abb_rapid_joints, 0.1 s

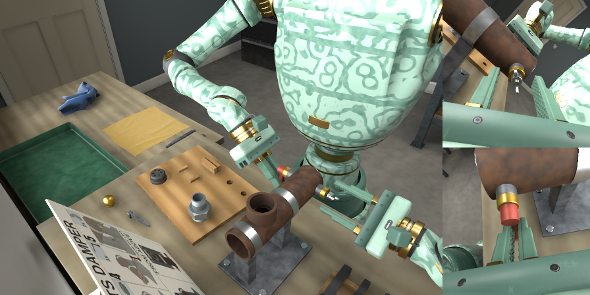R joints 57 35 -76 115 83 -54 -3, 384 32 94, 3 75 -66, 100 -4 0, 7. L joints 16 46 -26 96 161 -84 141, 390 160 129, -5 -100 0, -83 4 55, 47. Torso joints 320. Base. Camera 847 306 609, -56 -55 -62, -67 74 -5
T_ROB_R: MoveAbsJ [57.0,34.8,-75.9,115.3,83.3,-54.4,-3.1], vmax, fine, tool0;
T_ROB_R: g_MoveTo 7.4;
T_ROB_L: MoveAbsJ [16.4,45.7,-25.8,95.8,161.2,-83.9,141.4], vmax, fine, tool0;
T_ROB_L: g_MoveTo 46.9;
Set_torso [320.2];
Set_base [0.0,0.0,0.0];

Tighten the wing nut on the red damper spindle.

T_ROB_R: MoveAbsJ [57.1,34.4,-76.1,115.0,83.2,-54.7,-2.9], vmax, fine, tool0;
T_ROB_R: g_MoveTo 0.4;
T_ROB_L: MoveAbsJ [18.2,48.1,-29.9,95.7,163.5,-81.5,154.2], vmax, fine, tool0;
T_ROB_L: g_MoveTo 6.9;
Set_base [0.2,0.0,0.0];
